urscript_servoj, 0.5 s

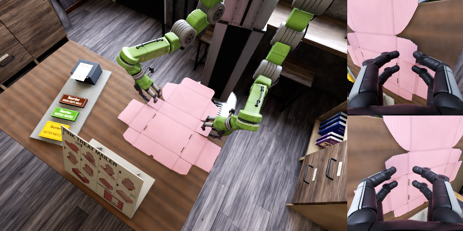R joints 36 -15 71 43 79 -138 -54, 451 -333 62, 10 44 -89, 20 87 45, 34, tips 19 -26 146, 18 24 146, -18 24 146, -18 -26 146. L joints -12 11 32 62 75 -130 -37, 525 -10 58, -10 -44 -89, 20 87 -45, 28, tips 19 24 145, 18 -20 145, -18 -20 145, -18 24 145. Torso joints 699. Base. Camera 920 -90 880, -44 -12 -89, -31 95 3
servoj([0.6226, -0.2630, 1.2316, 0.7551, 1.3766, -2.4144, -0.9423]) # right
rq_move(187) # right
set_thumb([0.019, -0.026, 0.146]) # right
set_index([0.018, 0.024, 0.146]) # right
set_middle([-0.018, 0.024, 0.146]) # right
set_ring([-0.018, -0.026, 0.146]) # right
servoj([-0.2037, 0.1949, 0.5572, 1.0748, 1.3068, -2.2735, -0.6495]) # left
rq_move(198) # left
set_thumb([0.019, 0.024, 0.145]) # left
set_index([0.018, -0.020, 0.145]) # left
set_middle([-0.018, -0.020, 0.145]) # left
set_ring([-0.018, 0.024, 0.145]) # left
set_torso([0.699])
set_base([0.000, 0.000, 0.0000])

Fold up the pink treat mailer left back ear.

servoj([0.6651, -0.2210, 1.1983, 0.7303, 1.3752, -2.4212, -0.9847]) # right
rq_move(174) # right
set_thumb([0.019, -0.028, 0.147]) # right
set_index([0.018, 0.028, 0.147]) # right
set_middle([-0.018, 0.028, 0.147]) # right
set_ring([-0.018, -0.028, 0.146]) # right
servoj([-0.1953, 0.1964, 0.5542, 1.0723, 1.3074, -2.2737, -0.6595]) # left
rq_move(175) # left
set_thumb([0.019, 0.028, 0.146]) # left
set_index([0.018, -0.028, 0.147]) # left
set_middle([-0.018, -0.028, 0.147]) # left
set_ring([-0.018, 0.028, 0.146]) # left
set_base([0.000, 0.000, 0.0002])
